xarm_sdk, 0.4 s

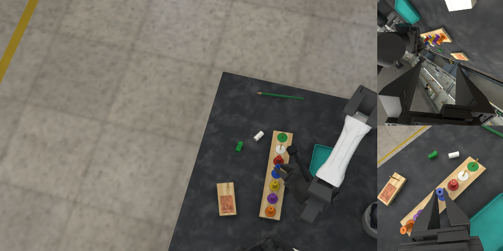R 306 -96 76, 57 -43 -71, -60 -80 1, 15. L 302 141 120, 16 -85 -50, 79 42 -45, 75. Camera 342 571 1801, 13 -40 -91, -98 -17 -7
right.set_servo_cartesian([306.3, -96.1, 76.3, 179.4, -45.1, -36.2])
right.set_gripper_position(167)
left.set_servo_cartesian([301.9, 141.3, 119.8, -137.8, 47.5, 151.7])
left.set_gripper_position(850)

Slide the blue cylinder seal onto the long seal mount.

right.set_servo_cartesian([306.3, -95.9, 71.7, 179.1, -45.1, -36.0])
right.set_gripper_position(54)
left.set_servo_cartesian([301.7, 141.2, 119.6, -137.8, 47.4, 151.6])
